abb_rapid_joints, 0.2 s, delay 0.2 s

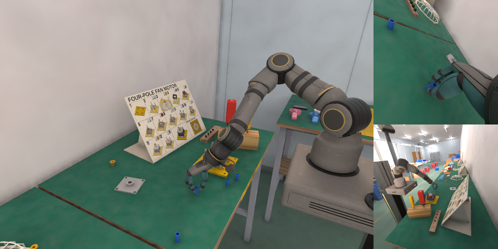R joints 33 63 58 123 48 -35 -91, 445 187 31, 0 1 -100, 87 49 0, 7, tips 13 27 104, 20 47 106, 6 47 105. Torso joints 590. Base. Camera 144 818 577, 44 -81 -40, -88 -48 1
MoveAbsJ [33.4,63.1,58.3,122.8,47.7,-35.1,-91.4], vmax, fine, tool0;
g_MoveTo 7.3;
Set_thumb [12.9,27.3,103.9];
Set_index [20.2,47.1,105.7];
Set_middle [5.6,47.4,105.1];
Set_torso [589.7];
Set_base [0.0,0.0,0.0];

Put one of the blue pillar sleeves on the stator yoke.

MoveAbsJ [50.5,48.5,66.7,133.0,58.7,-32.6,-89.8], vmax, fine, tool0;
g_MoveTo 0.0;
Set_thumb [13.6,31.9,102.6];
Set_index [19.5,44.3,104.8];
Set_middle [5.5,45.4,104.8];
